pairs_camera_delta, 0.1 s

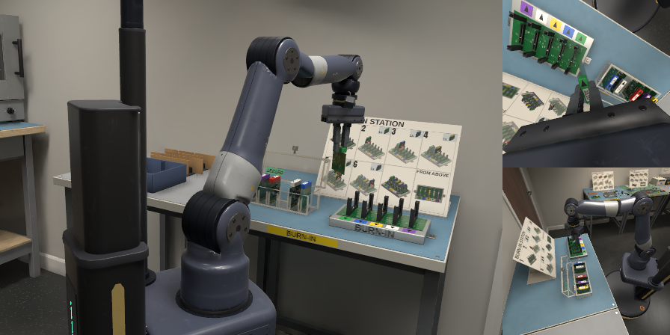R 252 -55 1283, -4 97 22, -96 2 -27, 13. Base. Camera 431, 4 -97 -23

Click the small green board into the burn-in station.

position x=+24 y=+6 z=-12 rotation rx=-0.9 ry=+23.2 rz=+4.9 grip=-13 | base forward=+0 left=+0 turn_left=+0.0
